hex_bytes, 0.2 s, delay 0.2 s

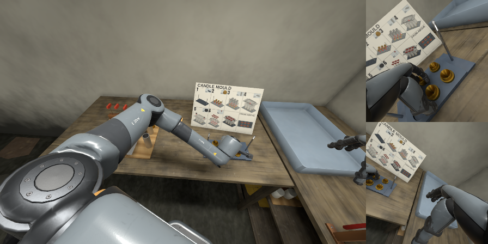R 504 350 182, 1 100 -1, 32 1 95, 96, tips 17 -13 122, 29 106 123, 6 107 125, -18 107 121. L 248 610 384, 3 100 2, -33 3 -94, 34, tips 17 -12 123, 27 -81 125, 6 -44 74, -13 -40 66. Base. Head 27 45. Camera 647, 0 70 71, 100 0 0

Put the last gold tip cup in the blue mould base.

8008008008008008000008008008008008008008008008008008008007DD7F56C4800800800A6F800800800800800800800800800800800800800800800800800
